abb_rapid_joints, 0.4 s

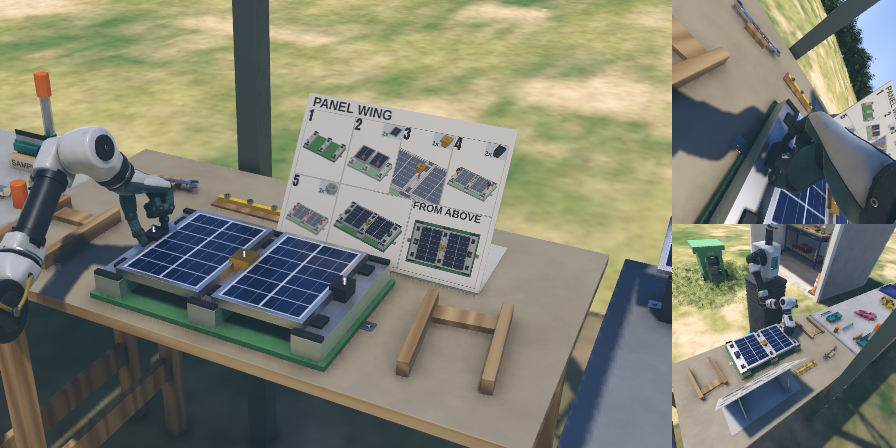R joints 30 9 95 -12 -88 4, 551 -352 71, -7 -25 -97, 97 -25 -1, 31, tips 15 15 125, 14 78 125, 6 44 67, -10 40 59, -22 40 53. Torso joints 340. Base. Camera -724 -922 811, 87 16 -47, 19 -98 2
MoveAbsJ [29.6,8.6,94.6,-11.8,-88.1,4.5], vmax, fine, tool0;
g_MoveTo 30.6;
Set_thumb [14.6,15.2,124.7];
Set_index [14.4,77.7,125.4];
Set_middle [6.5,43.9,67.3];
Set_ring [-9.7,40.5,59.3];
Set_little [-21.8,39.6,53.5];
Set_torso [340.3];
Set_base [0.0,0.0,0.0];

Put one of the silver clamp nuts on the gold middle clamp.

MoveAbsJ [32.2,8.9,96.7,-11.5,-92.6,3.2], vmax, fine, tool0;
g_MoveTo 29.8;
Set_thumb [14.9,15.9,124.7];
Set_index [15.2,77.3,125.4];
Set_middle [6.5,43.9,73.3];
Set_ring [-9.7,41.5,64.3];
Set_little [-21.4,39.3,59.7];
